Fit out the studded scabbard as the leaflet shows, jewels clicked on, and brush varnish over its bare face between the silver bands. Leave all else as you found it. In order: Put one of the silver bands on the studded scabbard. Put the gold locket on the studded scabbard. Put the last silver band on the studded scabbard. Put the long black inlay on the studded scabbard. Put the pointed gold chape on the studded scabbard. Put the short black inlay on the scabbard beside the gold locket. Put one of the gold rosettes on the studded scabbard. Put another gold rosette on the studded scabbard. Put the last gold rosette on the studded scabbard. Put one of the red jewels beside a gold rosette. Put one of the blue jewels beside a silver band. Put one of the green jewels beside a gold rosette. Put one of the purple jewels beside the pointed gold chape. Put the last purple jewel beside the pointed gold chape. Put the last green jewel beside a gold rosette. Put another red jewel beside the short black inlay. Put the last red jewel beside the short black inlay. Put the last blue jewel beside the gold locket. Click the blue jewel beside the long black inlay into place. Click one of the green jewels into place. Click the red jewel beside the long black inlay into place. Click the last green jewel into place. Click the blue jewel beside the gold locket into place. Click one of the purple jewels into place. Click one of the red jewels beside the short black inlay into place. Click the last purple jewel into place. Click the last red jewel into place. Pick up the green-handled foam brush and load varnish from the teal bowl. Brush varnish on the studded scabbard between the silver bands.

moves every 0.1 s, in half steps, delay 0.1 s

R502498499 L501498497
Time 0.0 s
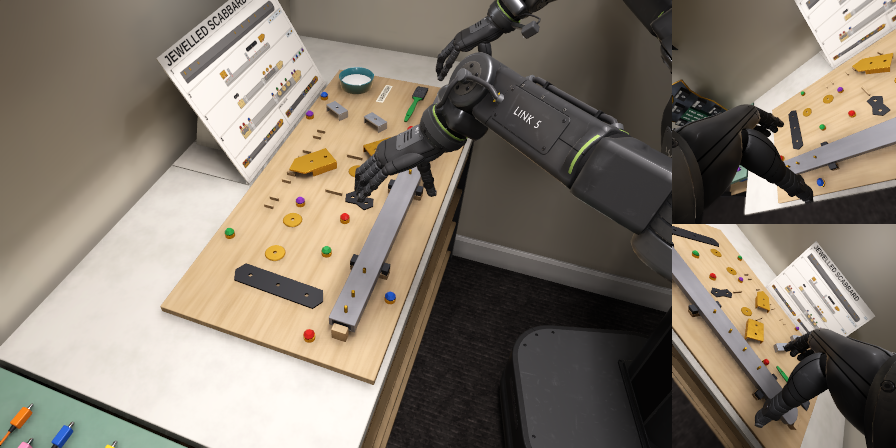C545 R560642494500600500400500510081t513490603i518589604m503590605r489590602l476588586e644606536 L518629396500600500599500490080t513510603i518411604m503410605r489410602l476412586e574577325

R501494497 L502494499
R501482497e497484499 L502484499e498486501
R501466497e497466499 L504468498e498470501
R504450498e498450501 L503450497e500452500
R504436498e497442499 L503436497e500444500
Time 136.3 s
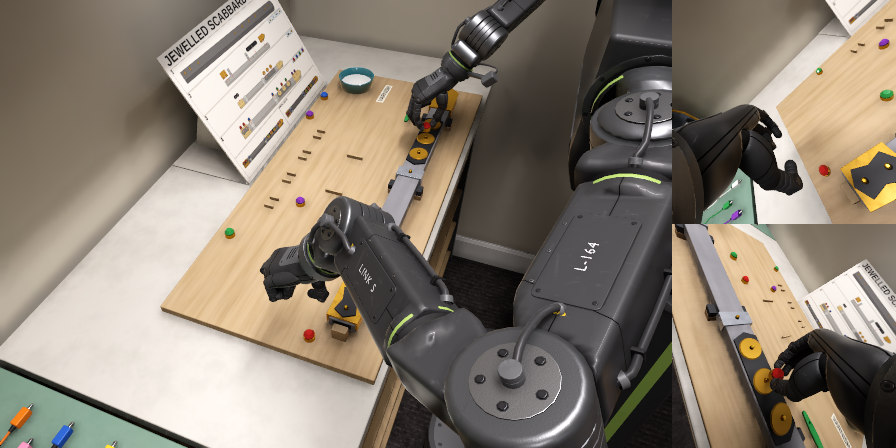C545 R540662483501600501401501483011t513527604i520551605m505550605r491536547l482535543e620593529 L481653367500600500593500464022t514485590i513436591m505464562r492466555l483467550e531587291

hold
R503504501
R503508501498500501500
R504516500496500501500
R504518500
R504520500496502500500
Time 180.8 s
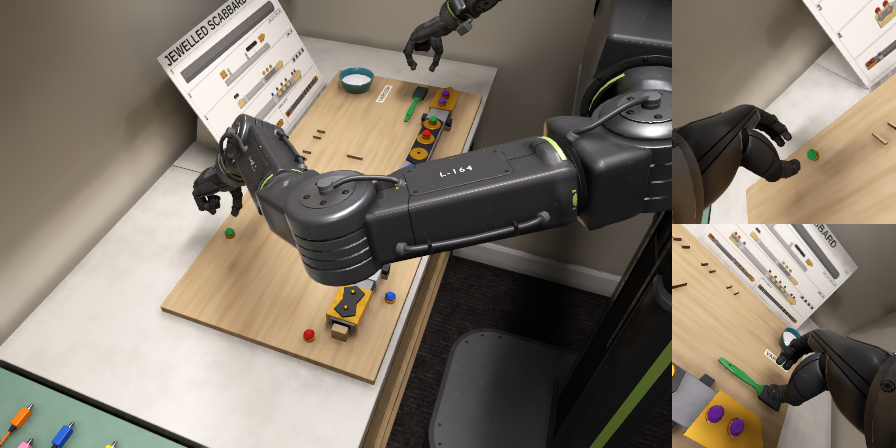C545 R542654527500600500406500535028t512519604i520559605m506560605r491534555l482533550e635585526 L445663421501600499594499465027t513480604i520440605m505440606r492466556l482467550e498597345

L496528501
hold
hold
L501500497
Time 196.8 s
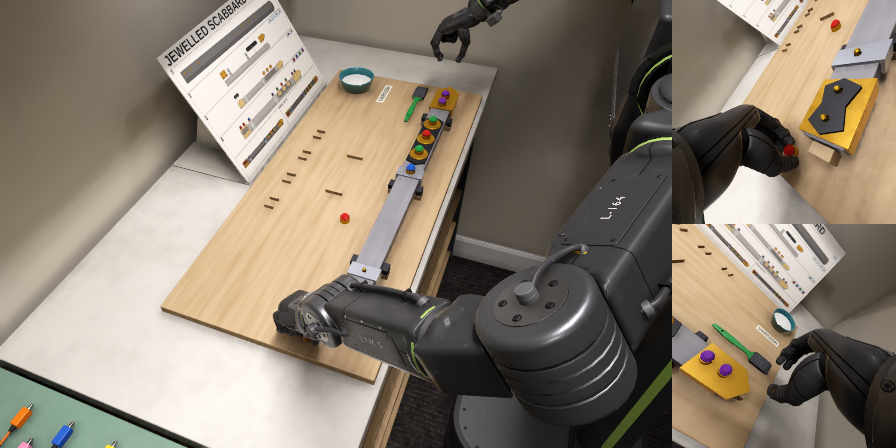C545 R558653536500600501406500535028t512519604i520559605m506560605r491534555l482533550e651584536 L484678366500600500564500423014t513476605i520449605m505449605r492466555l482467550e540589306

Lt501487496i499507498m499503498r500500497l500500498
Lt500491498i499505499m499501499
Lt501491498i499505499m500503499
L502492499t501489497i499506498m500504498r500500498l501500498
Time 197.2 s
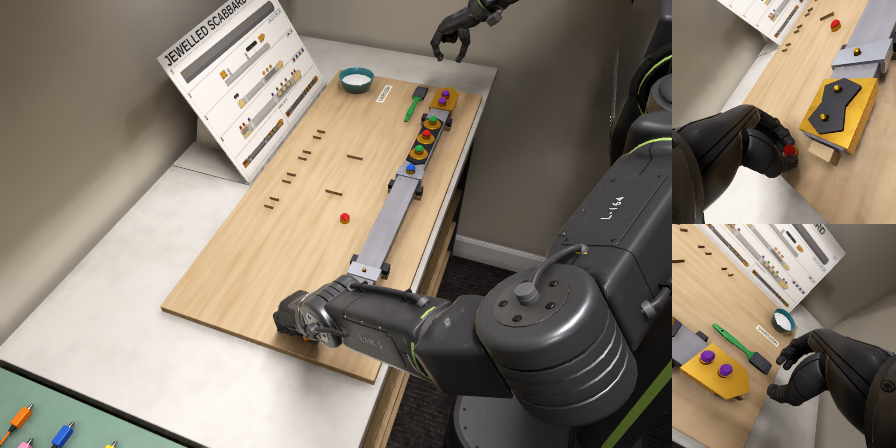C545 R558653536500600501406500535028t512519604i520559605m506560605r491534555l482533550e651584536 L484678366500600500564500423012t512474604i520449605m505449605r492466553l482467548e540589306

L502478499i499507498r500500498
L504452500500498500500r500500498l501500498
L509420501500494500500r500500498l500500498
L524412508500478500500
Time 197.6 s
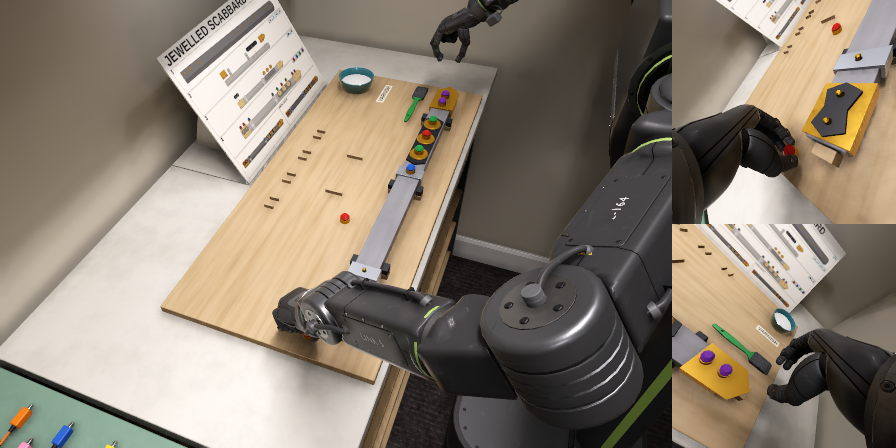C545 R558654536500600501406500535028t512519604i520559605m506560605r491534555l482533550e651584536 L484675366500600500564500423011t513474604i520450605m505449605r492466551l483467546e541588305

L547428516500458500500t502488497r500500498l500500498
L562452521501440502500t502486496i498508497m500505498r500499498l500499499
L565474524503434501500t502485495i498509497m500506498l500499499
L558488523503438503500t502486495
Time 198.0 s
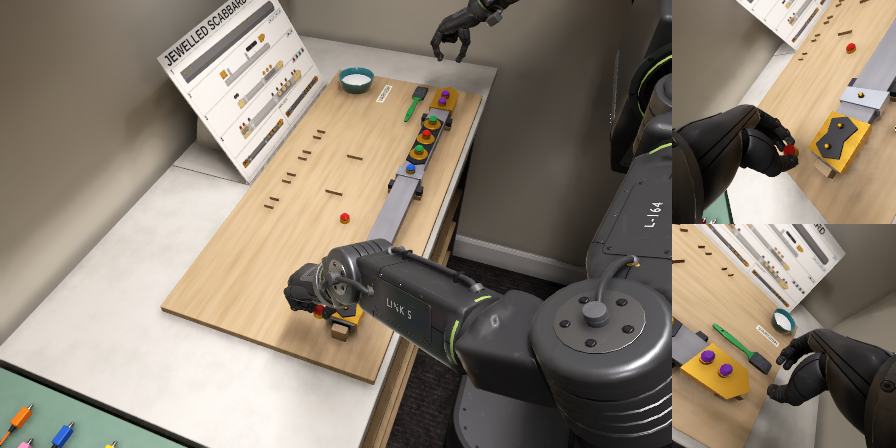C545 R559653536500600501406500535028t512519604i520559605m506560605r491534555l482533550e651584536 L490663368501600499577499436011t513473604i520450605m505449605r492466549l482467544e548586300

L543500518503452503500r500499499l500499499
L528504511503468503500
L515504505
hold
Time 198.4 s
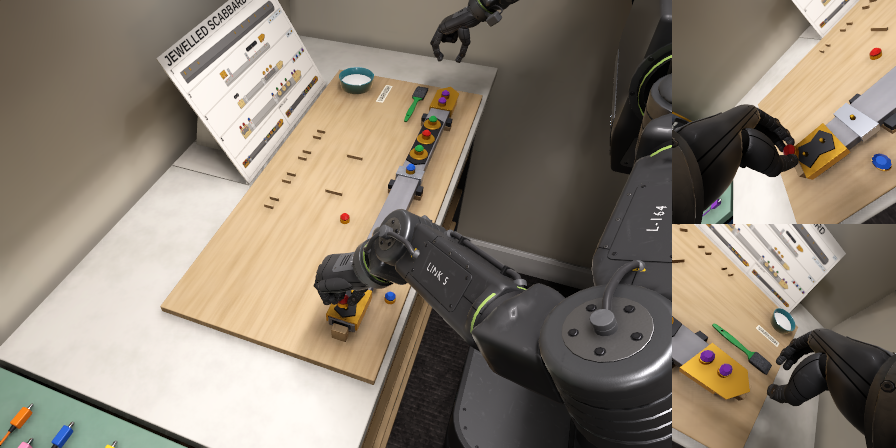C545 R558654536500600500406500535028t512519604i520559605m506560605r491534555l482533550e651584536 L498662372499600501593501462011t513473604i520450606m505449605r492465547l482465543e549587299

hold
hold
L501504502498500501500
L500508504495500504500
L498516507494500507500
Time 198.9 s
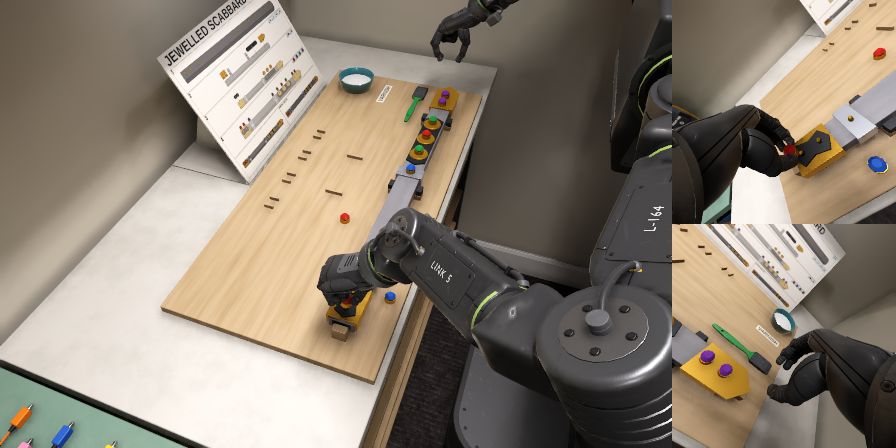C545 R558653536500600501406500535028t512519604i520559605m506560605r491534555l482533550e651584536 L499662372499600501594502465011t513473604i520450606m505449605r492465547l482465543e549587300

L498520507495500508500
L500520504497500508500
L501518502
L503514501
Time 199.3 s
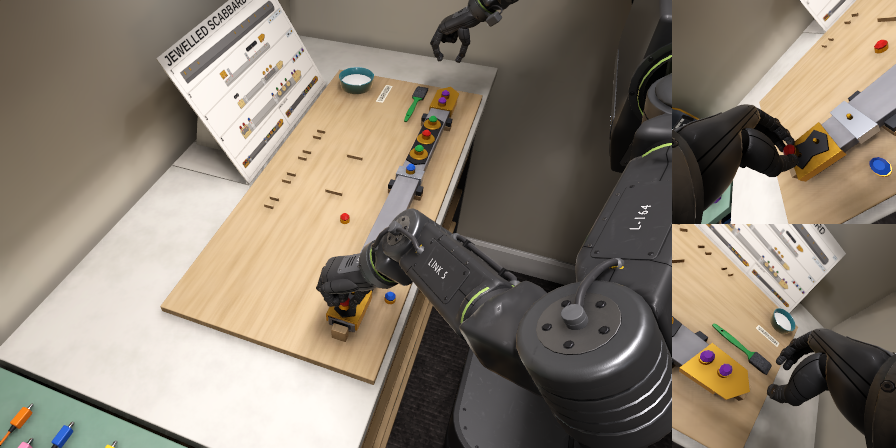C545 R558654536500600501406500535028t512519604i520559605m506560605r491534555l482533550e651584536 L498665373495600498593504465011t513473604i520450606m505450605r492465547l482465543e546588302

L502512499
hold
hold
hold
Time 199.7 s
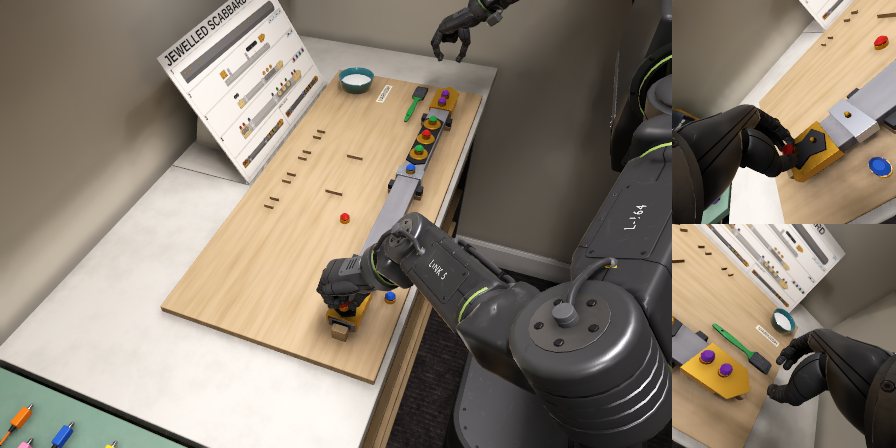C545 R559653536500600501406500535028t512519604i520559605m506560605r491534555l482533550e651584536 L498667373493600498593505465011t513473604i520450605m505449605r492465547l482465543e545589302

L504502499
L504498499
L506498500498498501500
L508500499
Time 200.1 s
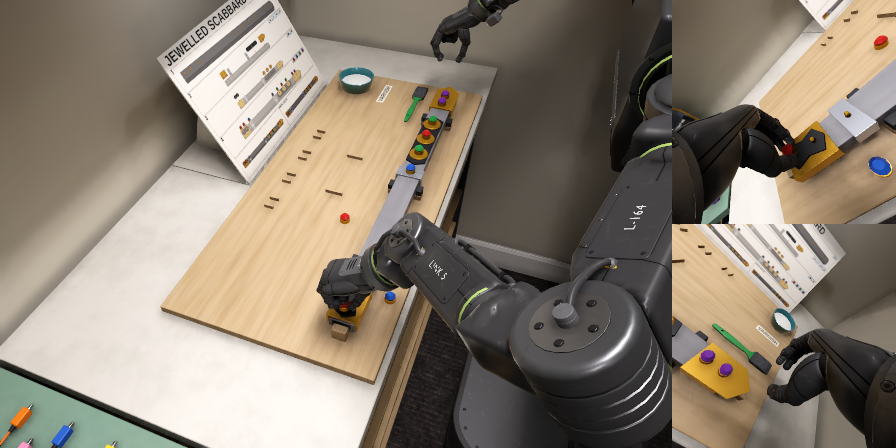C545 R558654536500600500406500535028t512519604i520559605m506560605r491534555l482533550e651584536 L498667373494600498593505465011t513473604i520450605m505449605r492465547l482465543e545589302

L509504501
L506506500498500501500t501491498i499508497m500504498r499499499
L504508499
L504508499
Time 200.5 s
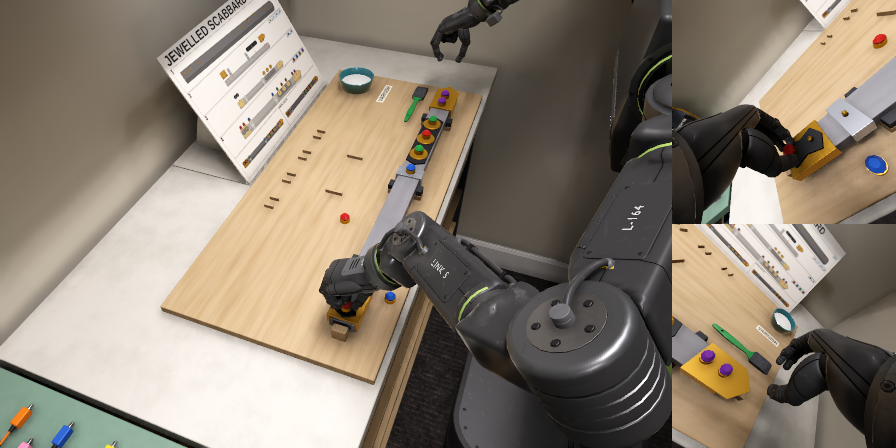C545 R558653536500600501406500535028t512519604i520559605m506560605r491534555l482533550e651584536 L499667373493600497594505465011t513473604i520450605m505449605r492464547l482465543e545589302

Li498506498m500503499
Lt502489497i498507498m500504499
Lt503487496i498508497m500505498
Lt503486496i498509497m500506498
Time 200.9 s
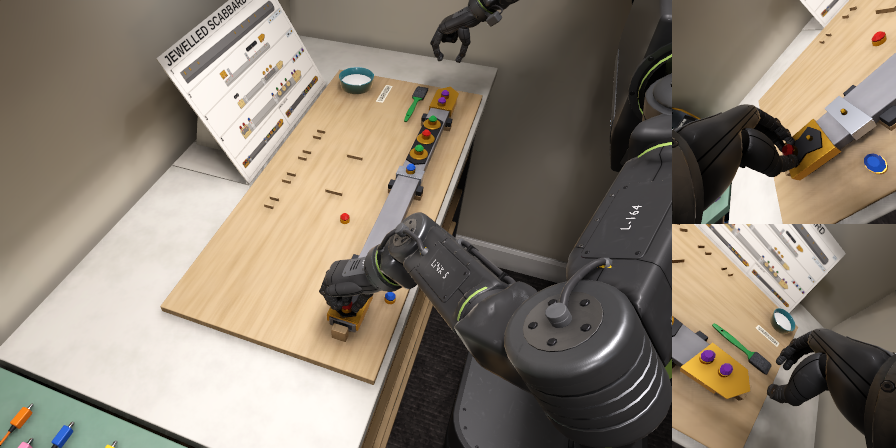C545 R559653536500600501406500535028t512519604i520559605m506560605r491534555l482533550e651584536 L499668373493600496594506465011t513473604i520450605m505449605r491464547l482465543e545590303

Lm500507497
hold
Lt501493498i499505498m500503498
L502504499t500501500i500501500m499500500
Li500499500m500499500
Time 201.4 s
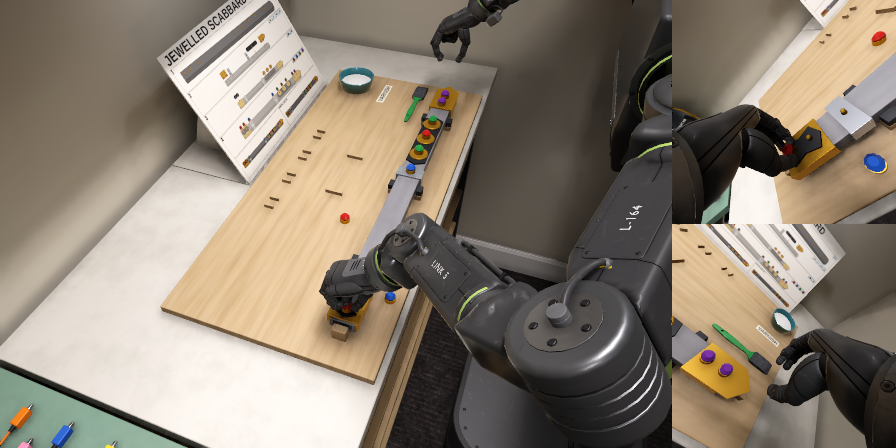C545 R558654536500600501406500535028t512519604i520559605m506560605r491534555l482533550e651584536 L499668373493600496594506465011t513473604i521450605m505449605r491464547l482465543e545590303

Lt500502500i500498500m500498500
Lt500502500i500498500m500498500
Lt500503500i500497500m500497500
L502494499t501507500i500491500m500493500r500501503l500501503
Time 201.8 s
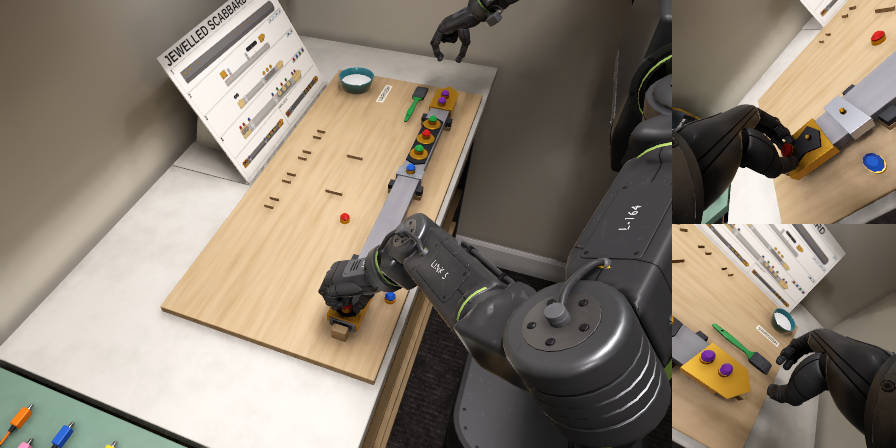C545 R558654536500600501406500535028t512519604i520559605m506560605r491534555l482533550e651584536 L499668373493600496594505465016t512476604i521448605m505446605r491464547l482465543e545590303

L502482499i500490500m500495500
L500468517t500503500i499492500r500501506l501501505
L500458545501500497500i499498500r500501504
L499464580i500501500r500500503l500500502
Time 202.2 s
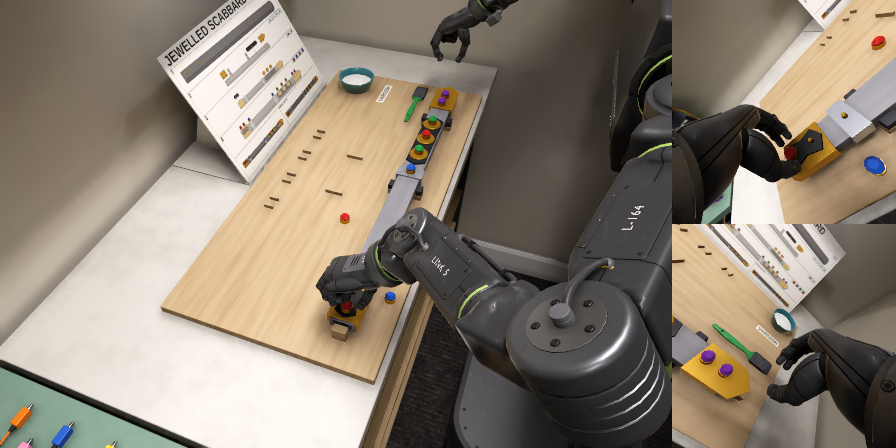C545 R558653536500600501406500535028t512519604i520559605m506560605r491534555l482533550e651584536 L499665375493600496594505465029t513481604i520438605m505441605r491465552l482466547e545589302

L499476608502500495500i500502500r500500502l500500501
L499490625l500500501
L499496631502500495500e410518605
L500498633503500497500r500500501e416518616
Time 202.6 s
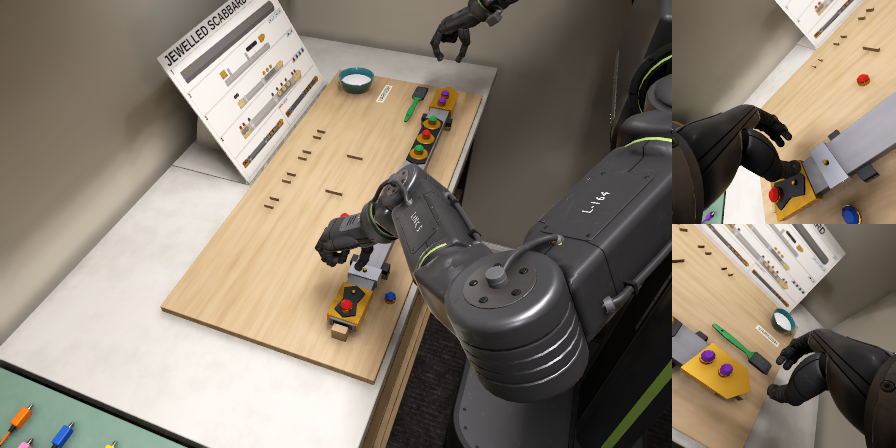C545 R558654536500600501406500535028t512519604i520559605m506560605r491534555l482533550e651584536 L499662392496600497594503465028t512481604i520440605m505441605r491466554l482466549e534591312

L500496633503500497500l500500501e426518621
L500498633503500497500e438520623
L498498634505500496500r500501501e449518623
L499506620l501501500e461518611
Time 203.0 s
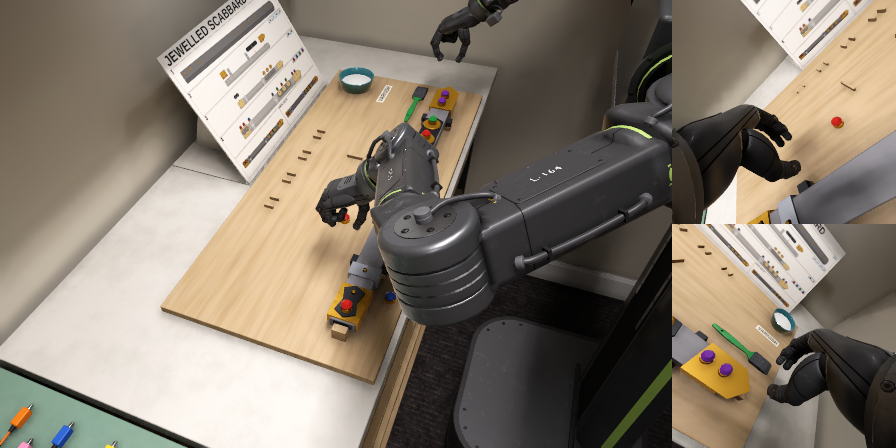C545 R558653536500600501406500535028t512519604i520559605m506560605r491534555l482533550e651584536 L498662414498600498594501466028t512481604i520440605m505441605r491466555l481466550e521594331

L500520599503500497500e475522596
L502532566e487524572
L500536534
L502530512
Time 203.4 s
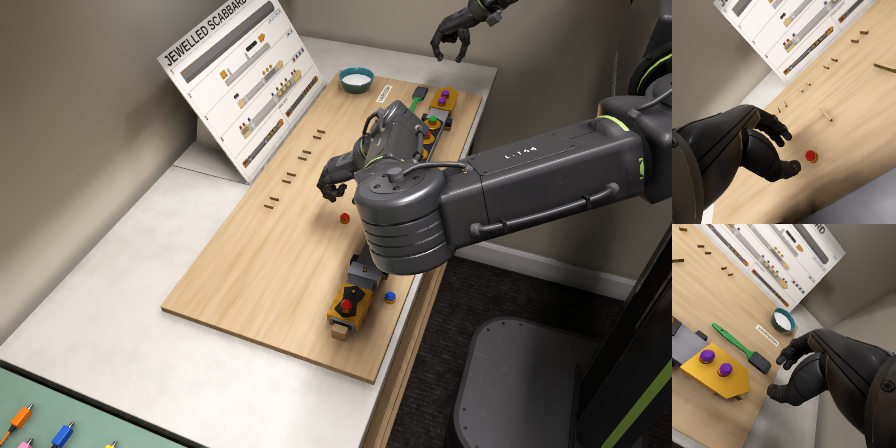C545 R558654536500600500406500535028t512519604i520559605m506560605r491534555l482533550e651584536 L498666431501600499594499466028t512481604i520440605m505441605r491467556l482467550e516598350

L500518500
hold
hold
hold
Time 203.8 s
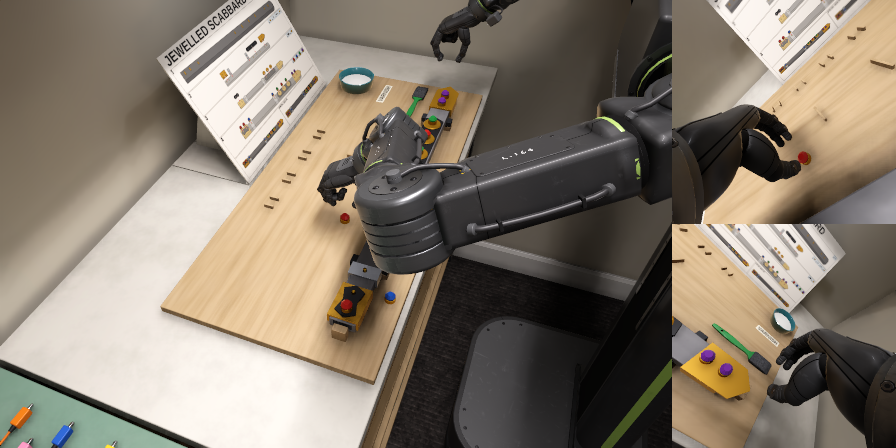C545 R559654536500600500406500535028t512519604i520559605m506560605r491534555l482533550e651584536 L498668431500600500594500466028t512481604i520440605m505441605r491467556l482467550e516600351

hold
hold
hold
L500498496
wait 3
L501510497502502499500
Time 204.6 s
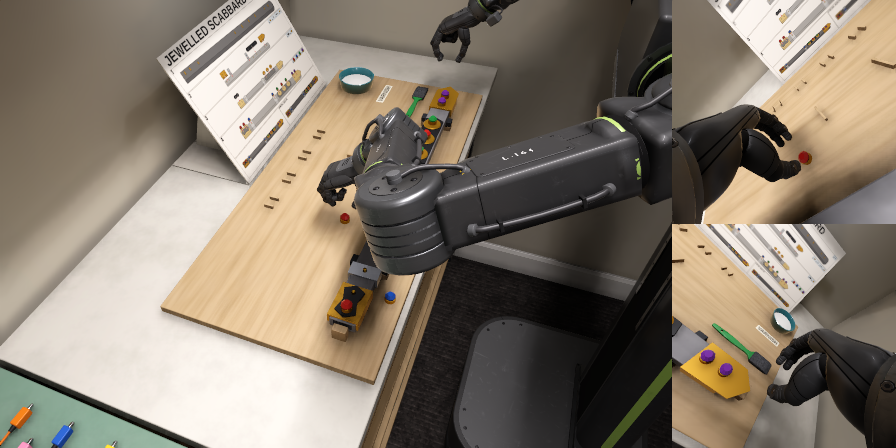C545 R559654536500600500406500535028t512519604i520559605m506560605r491534555l482533550e651584536 L498668431500600500594500466028t512481604i520440605m505441605r491467556l482467550e516600351

L503524497
L503538497
L503546497
L501540497
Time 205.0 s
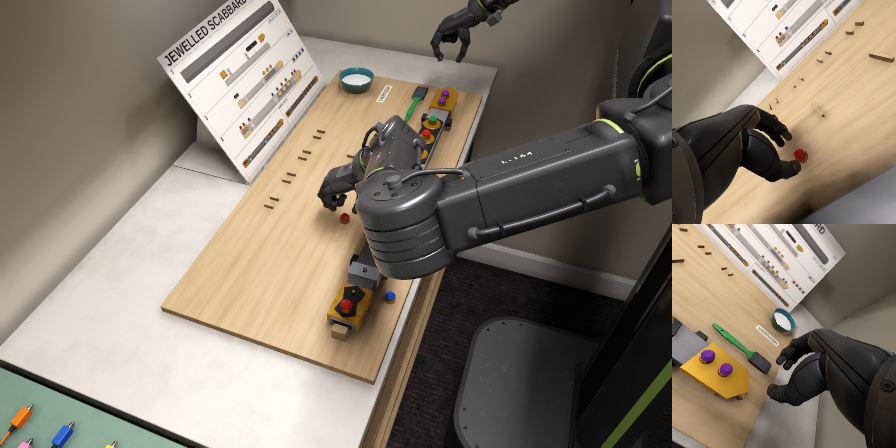C545 R559654536500600500406500535028t512519604i520559605m506560605r491534555l482533550e651584536 L498673431501600500594499465028t512481604i520440605m505441605r491467556l482467550e517603351

L501530497t500497500i500503500m501502500
L501518497t500495500i500505500m501504500
L501510497i500505500m500504500
Lt500496500i500505500m500505500
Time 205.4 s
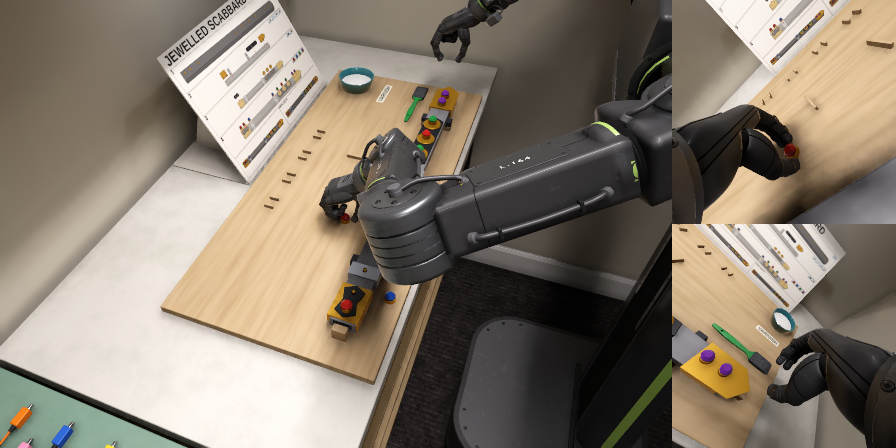C545 R559654536500600500406500535028t512519604i520559605m506560605r491534555l482533550e651584536 L498678431501600500594499465020t513477604i520445605m506444605r491467556l482467550e517605351

Lt500496500i500505500m500505500
Lt500496500i500505500m500505500
Lt500496500i500506500m500505500
Lt500498499i500502499m500501499
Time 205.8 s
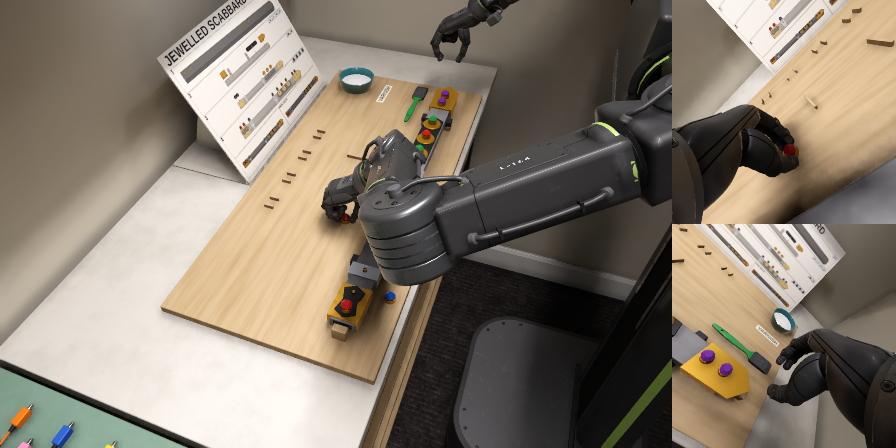C545 R559654536500600500406500535028t512519604i520559605m506560605r491534555l482533550e651584536 L498678431501600500594500465014t513475605i520449606m505448605r491467556l482467550e517605351

Lt501492497i499504498m500502498r500500499
Lt502486495i498505497m499505497r500500497l500500498
Lt502484495i498507498m499506498l501500498
Lt501486496l501500498
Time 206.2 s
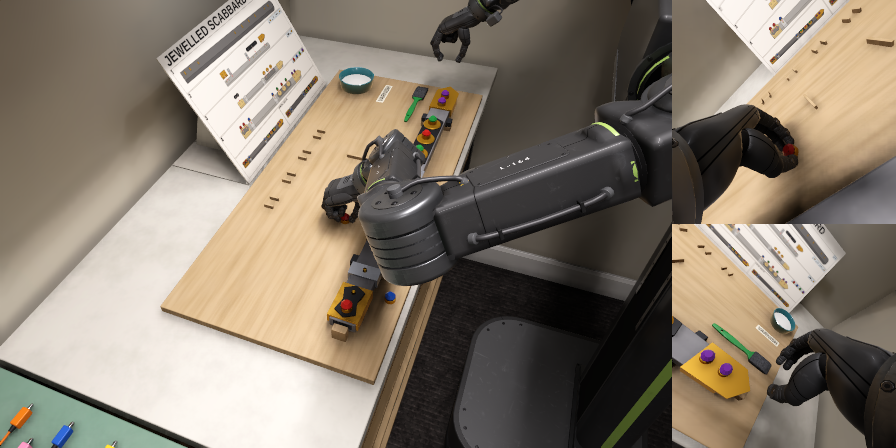C545 R559654536500600500406500535028t512519604i520559605m506560605r491534555l482533550e651584536 L498678431501600500594500465011t513473604i520449605m505449604r491467554l482467549e517605351

Lr500500498l501499498
L501492497i499509497r500500498
L501480497m500506497r500500498l500500498
L500456496e493474494
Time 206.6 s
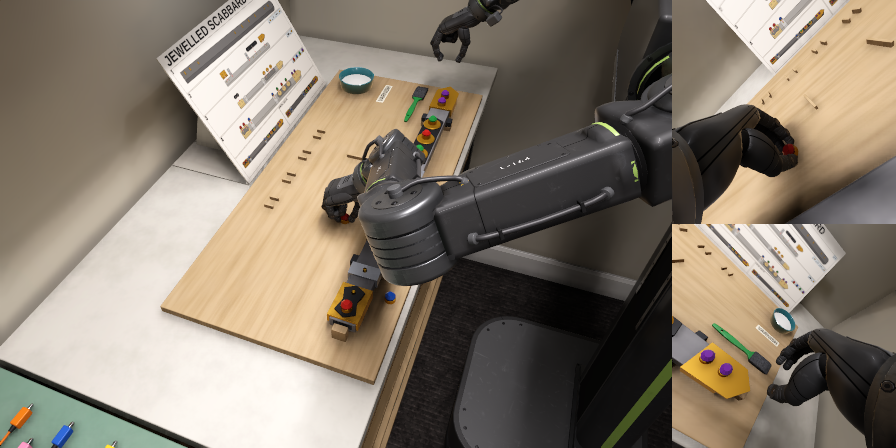C545 R559654536500600500406500535028t512519604i520559605m506560605r491534555l482533550e651584536 L498677431501600500594500465011t512473604i520449606m505449605r492467552l483467546e517605351

L502430493r500500498l500500498e491458487
L503418473e495450464
L505422440e505448434
L506442405r500499498l500499499
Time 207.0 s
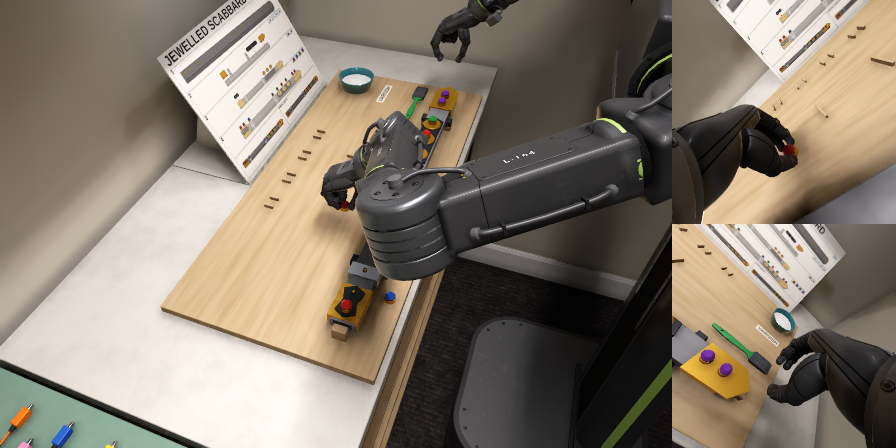C545 R558654536500600500406500535028t512519604i520559605m506560605r491534555l482533550e651584536 L498667429500600500594500465011t512473604i520449605m505449605r492467549l482467544e516600349

L508466381
L510486370
L510496365499500498500
L510500365
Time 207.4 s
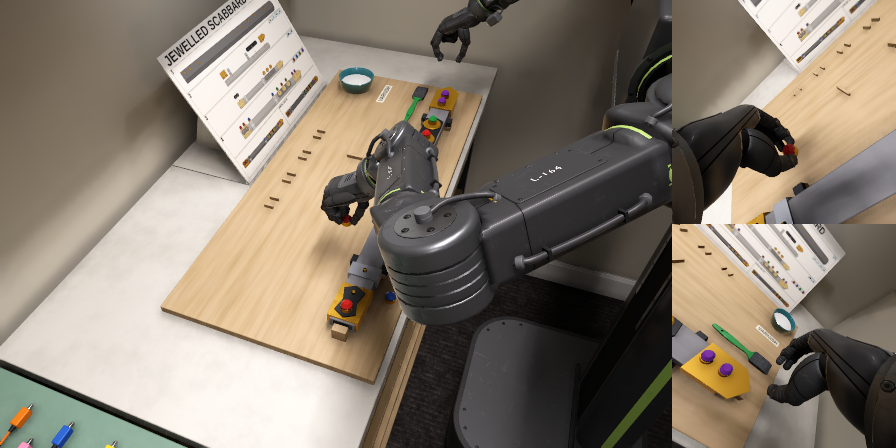C545 R559654536500600500406500535028t512519604i520559605m506560605r491534555l482533550e651584536 L499661410500600501594500465011t512473604i520449605m505449605r492466548l482466543e521594331

L511502367
L511502378
L510500391
L508502415499500498500
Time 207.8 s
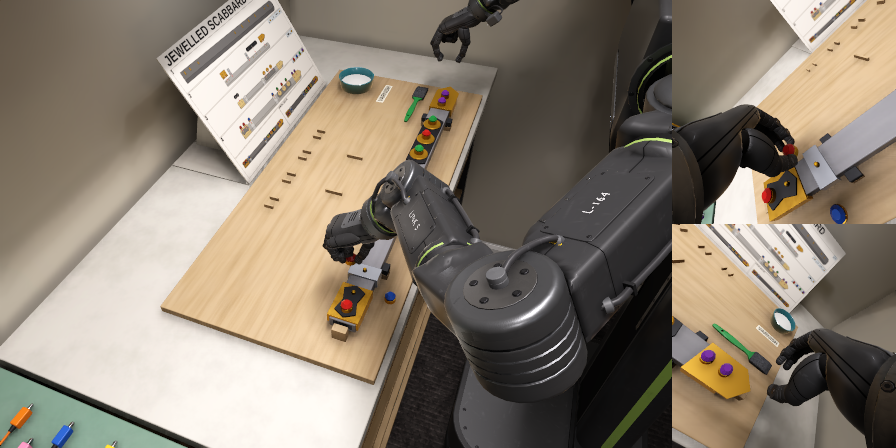C545 R559653536500600500406500535028t512519604i520559605m506560605r491534555l482533550e651584536 L501661387501600501594499465011t512473604i520449605m505449605r492466548l482466543e538590309

L506506442
L502508467
hold
hold
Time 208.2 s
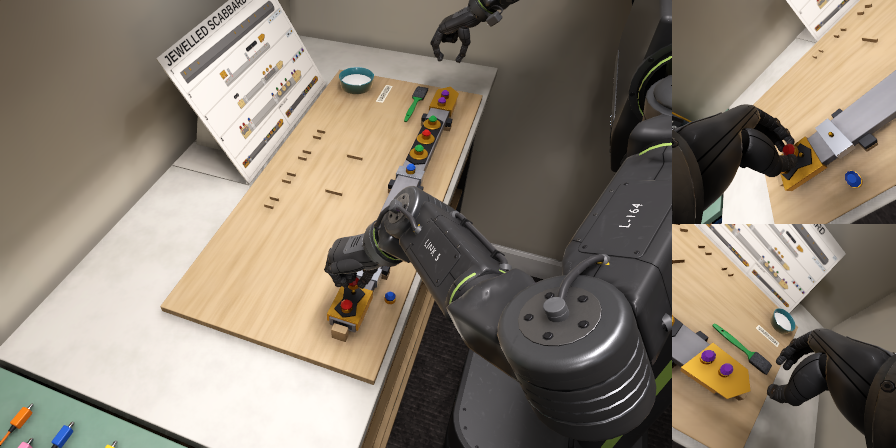C545 R559653536500600501406500535028t512519604i520559605m506560605r491534555l482533550e651584536 L502662380501600501593499464011t512473604i520449605m505449605r492466548l482466543e543589304

hold
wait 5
L503504501499500503500
L503508503496498506500
L504516505495498508500e482506515
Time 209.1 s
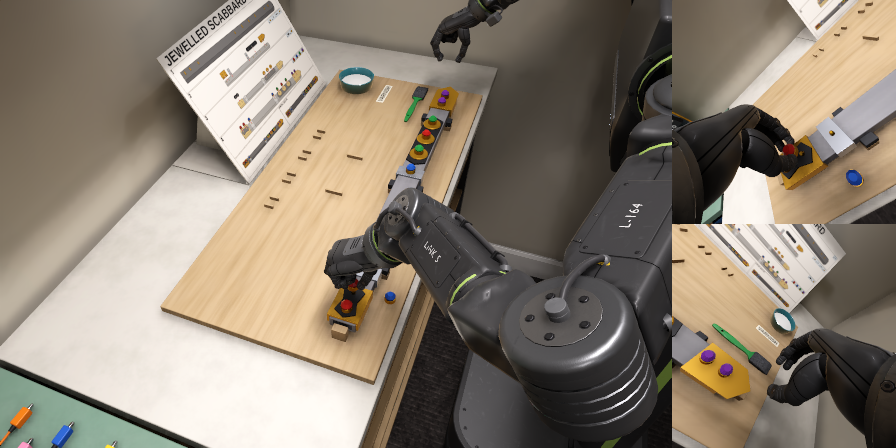C545 R558653536500600501406500535028t512519604i520559605m506560605r491534555l482533550e651584536 L501663380501600500594499465011t512473604i520449605m505449605r492466548l482466543e543590304

L503520507493500509500
L502520506
L503516501497500503500
L502512499
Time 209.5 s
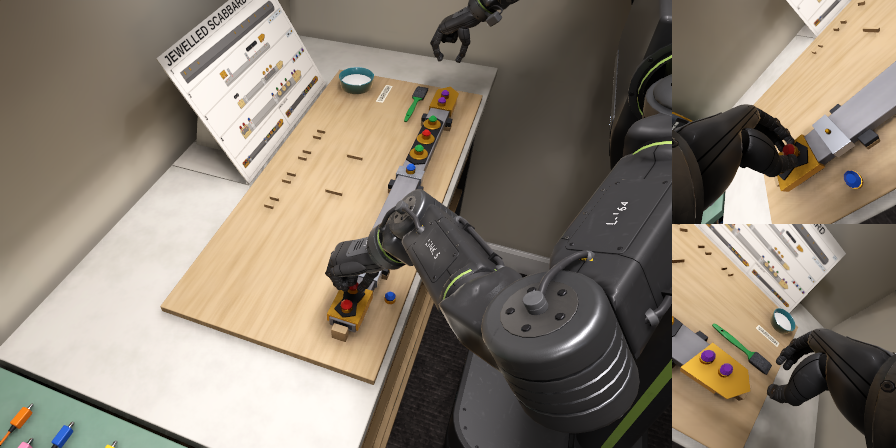C545 R558654536500600501406500535028t512519604i520559605m506560605r491534555l482533550e651584536 L502665380497600497594502465011t512473604i520449605m505449605r492466548l482466543e541590306

L501510497
hold
L502504499
hold
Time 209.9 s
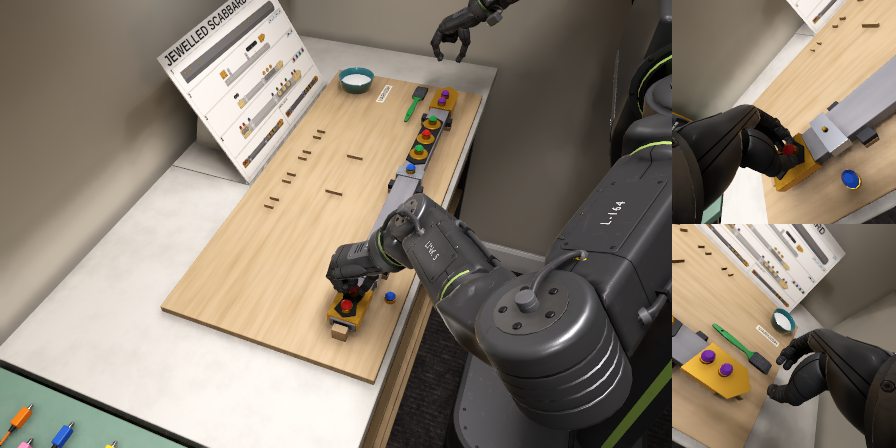C545 R559653536500600501406500535028t512519604i520559605m506560605r491534555l482533550e651584536 L502667380496600496594502465011t512473604i520449605m505450605r492466548l482466543e540591307

hold
L502500499t501490497i499506498m500504499r500499500l500499499
L501502497t500497499i499502499m500501499l500499500
Lt500501500i500499500m500499500r500501500l500501500
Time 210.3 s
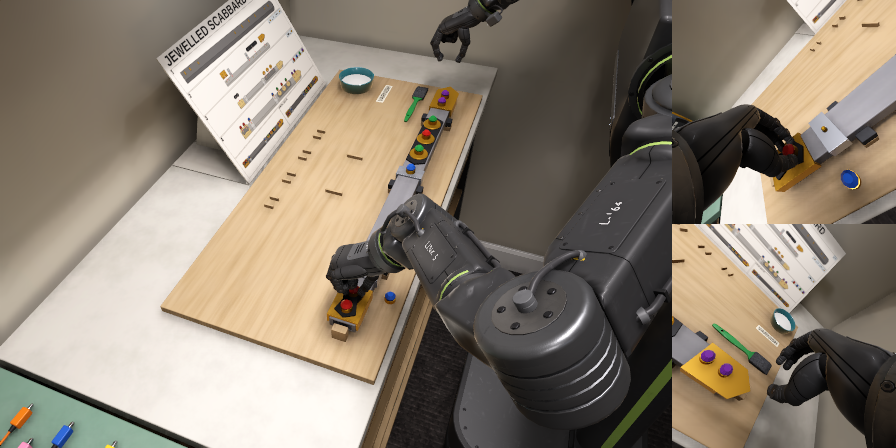C545 R558654536500600501406500535028t512519604i520559605m506560605r491534555l482533550e651584536 L502667381496600496594502465011t512473604i520449605m505449605r492466548l482465543e540591307

Lt500501500i500499500r500501500l500501500
Lt500502500i500498500m500498500
L502498499t500502500i500498500m500498500
L502486499t500506500i500493500m500494500r500500501l500500501
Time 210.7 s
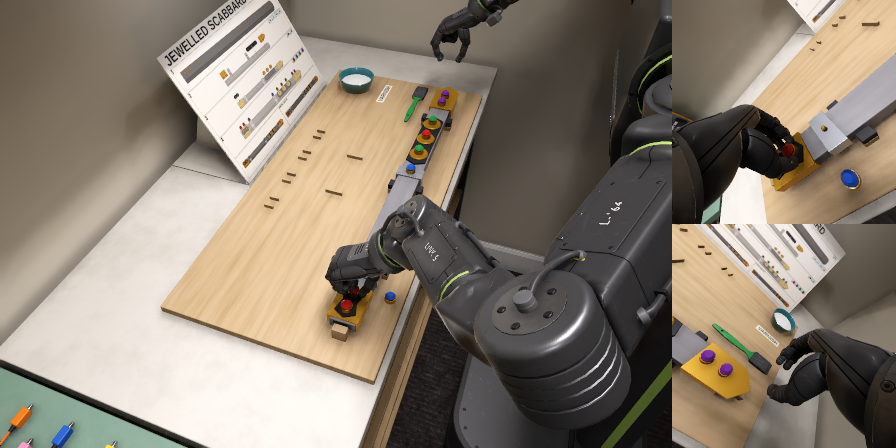C545 R558654536500600501406500535028t512519604i520559605m506560605r491534555l482533550e651584536 L502668380496600496594502465016t512476604i520447605m505447605r492466548l481466543e540591307

L503472501501506502500m500494500r500500503l500500503
L509462501500524500500t501504500r500501503l501501502
L513462501500544500500r500500505l501501504
L520472503502564499500
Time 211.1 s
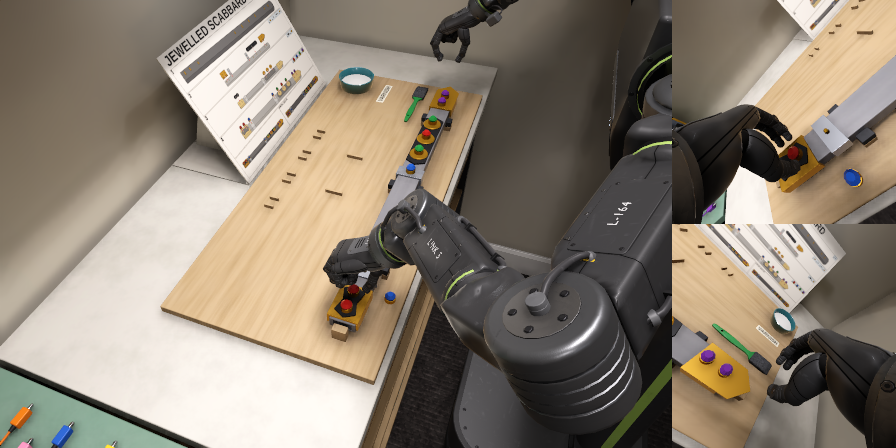C545 R558654536500600500406500535028t512519604i520559605m506560605r491534555l482533550e651584536 L503663381496600496589502455027t513481604i520441605m505441605r492467552l482467546e543589304

L525486503501576497500l500500503
L525494503501584497500r500500502
L525498503501586497500l500500502
L524498506501586497500r500500501
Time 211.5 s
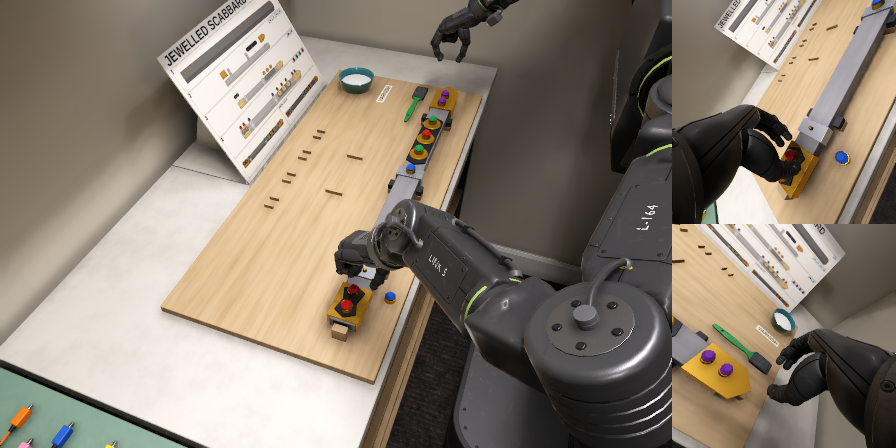C545 R559653536500600501406500535028t512519604i520559605m506560605r491534555l482533550e651584536 L506661381496600498566500424028t513481604i520441605m505441605r492467555l482467549e547587301

L524498506501586497500
L524498506501586497500
L524498508503588497500e472492517
L526498507503588497500
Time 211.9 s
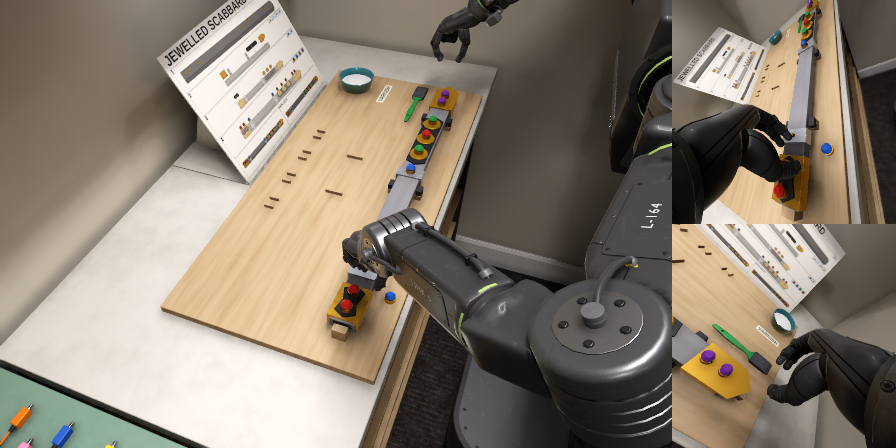C545 R558653536500600501406500535028t512519604i520559605m506560605r491534555l482533550e651584536 L510661382497600499522500402028t513481604i520441605m505441605r492467555l482467550e547586300

L526498507501588497500
L526498507499586496500
L526502507499584496500
L524514506499574496500
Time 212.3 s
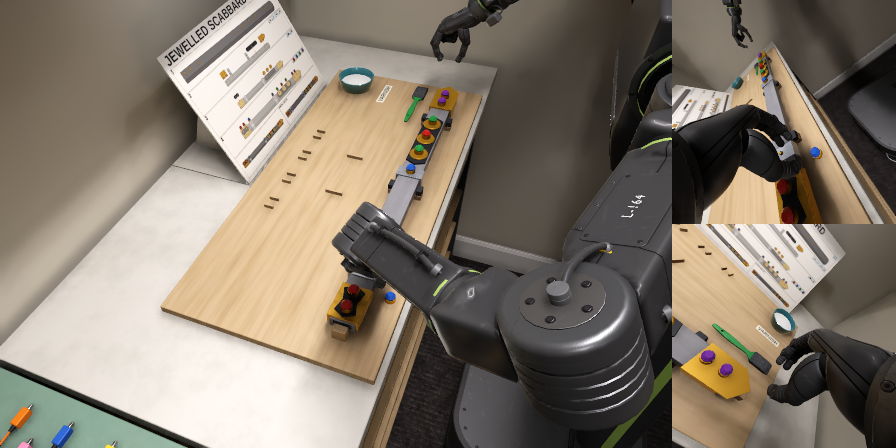C545 R558653536500600501406500535028t512519604i520559605m506560605r491534555l482533550e651584536 L514661383498600500473500404028t513481604i520441605m505441605r492467555l482467550e542586304

L519528505499560498500
L513536501499538498500
L506534500500520500500
L504524499
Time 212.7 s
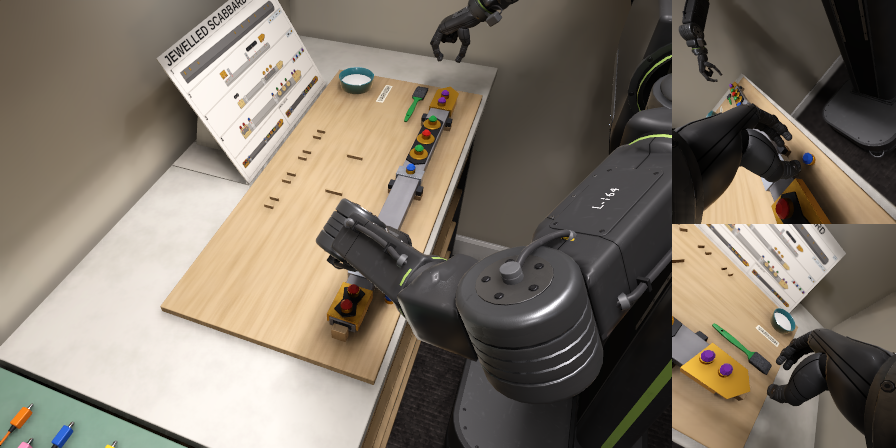C545 R558654536500600501406500535028t512519604i520559605m506560605r491534555l482533550e651584536 L517666384500600500443500418028t513481604i520441605m505441605r492467555l482467550e535588311

hold
hold
hold
hold
L502510499499500498500
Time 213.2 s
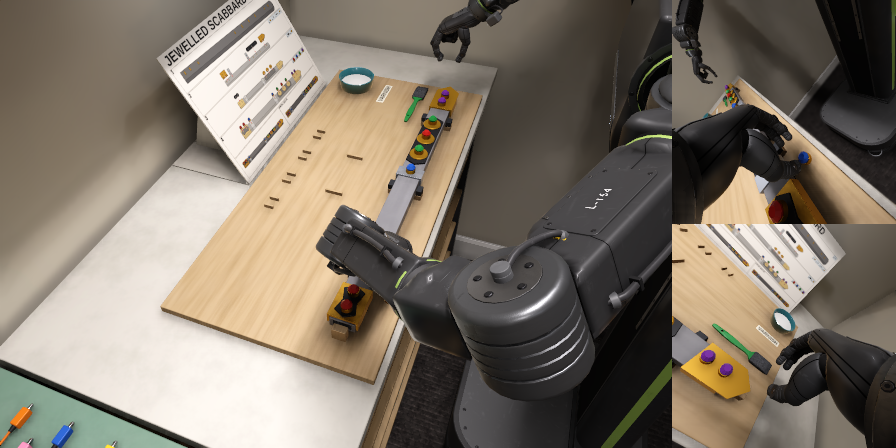C545 R558653536500600501406500535028t512519604i520559605m506560605r491534555l482533550e651584536 L517668384499600500442500419028t513481604i520441605m505441605r492467555l482467550e535589311

L500522500e488504513
L500538500e484510519
L501546502
L502542499
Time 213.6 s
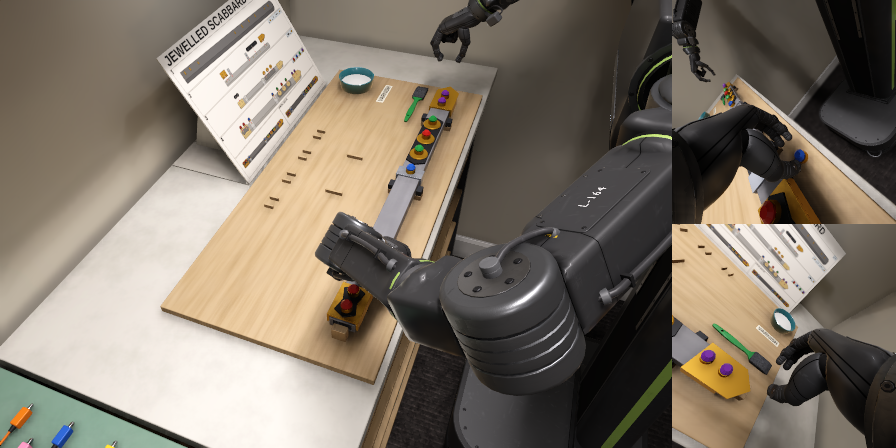C545 R558654536500600501406500535028t512519604i520559605m506560605r491534555l482533550e651584536 L517672385500600500442500419028t513481604i520441605m505441605r492467555l482467550e533590313

L502532499t500498500i500503500m501502500
L502518499t500496500i500506500m501504500
L502510499t500496500
Lt500496501i500506500m500504501
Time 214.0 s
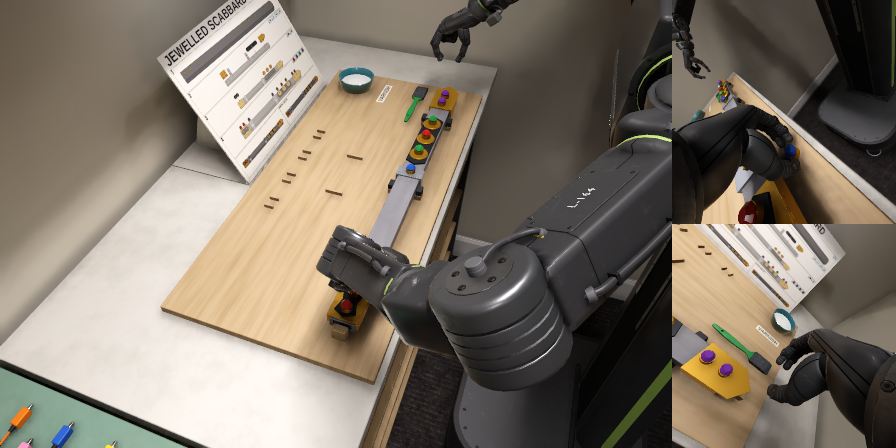C545 R558653536500600501406500535028t512519604i520559605m506560605r491534555l482533550e651584536 L517677385500600500442500419022t513479604i520445606m506444605r492467555l482467550e532592315

Lt500496500i500506500m500504500
Lt500496500i500506500m500505500
Li500503500m500505500
Lt500499500i499500499m500505500
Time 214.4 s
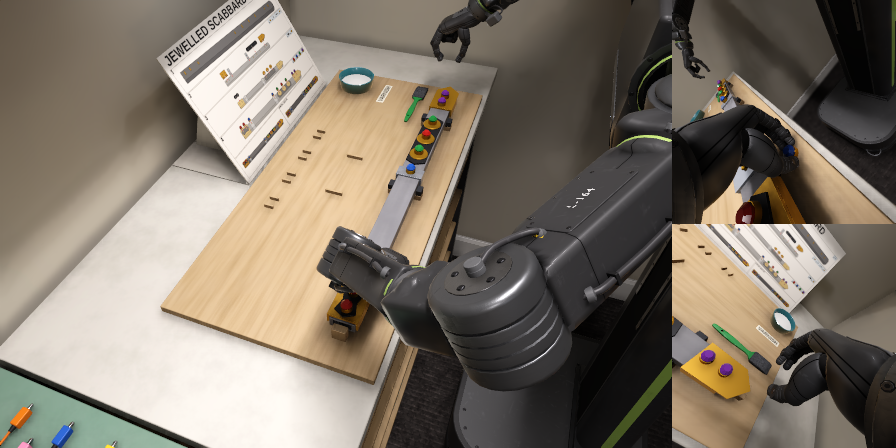C545 R558654536500600501406500535028t512519604i520559605m506560605r491534555l482533550e651584536 L517678385500600500442500419013t513476605i521450606m506449606r492467555l482467550e532592315

Lt500494498i499504498m499501499
Lt501488497i499507498m499503498r500500498l500500498
Lt501487496l501500498
Lm500504498r500500497
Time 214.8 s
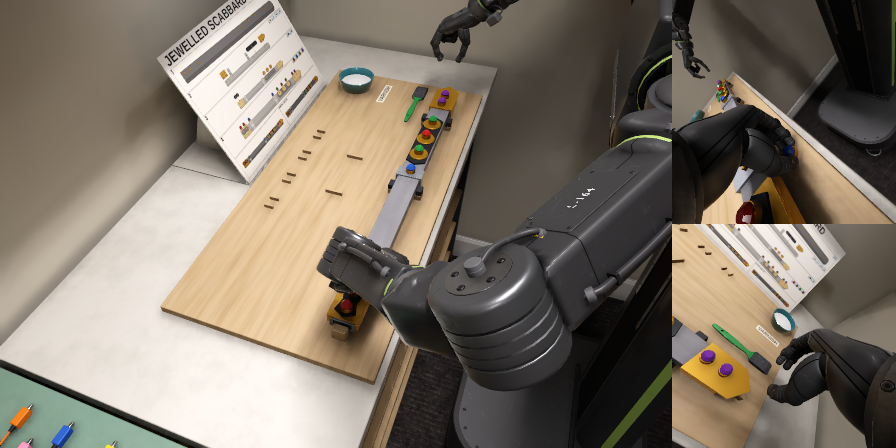C545 R558654536500600501406500535028t512519604i520559605m506560605r491534555l482533550e651584536 L517678385500600500442500419011t513474604i521451606m505449605r492467554l482467549e532592315

Li498507498m500505498l501500498
L502492499r500500498
L502476499r500500498l500500498
L502450499500496500500r500500498l500500498
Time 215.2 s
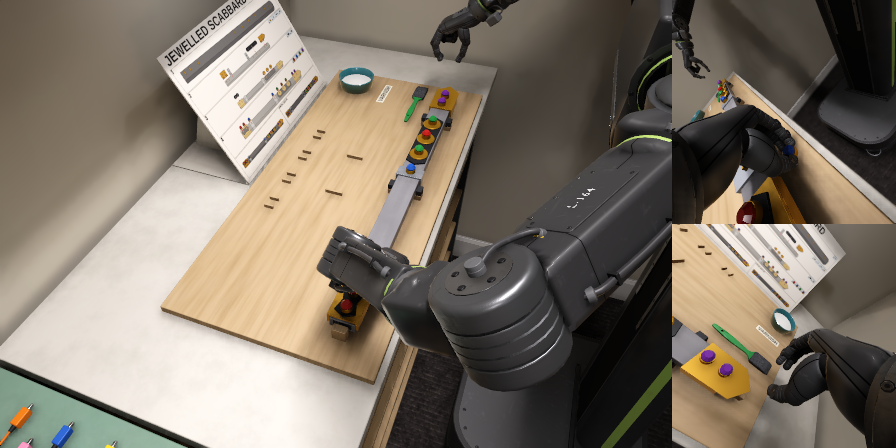C545 R558654536500600501406500535028t512519604i520559605m506560605r491534555l482533550e651584536 L517677385500600500442500419011t513474604i520451606m505449605r492467551l483467547e532592314

L500418500500490500500t501488496m500506497r500500498
L497410503498474501500r500500498l500500498
L492426507500448500500t501486496i498508497
L488454509500428500500m500507497r500499499l500499498e534478466
